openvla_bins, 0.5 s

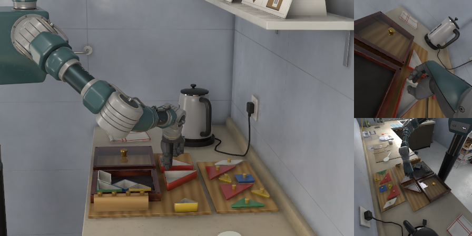R -32 158 1918, -2 97 24, 3 -24 97, 13, tips 15 33 124, 24 61 125, 6 61 125, -10 40 66, -22 39 60. Base. Camera 744, 2 -96 -27

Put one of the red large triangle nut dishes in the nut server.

136 132 144 126 107 123 35 128 128 128 128 128 128 128 128 128 128 128 128 128 128 128 128 128 128
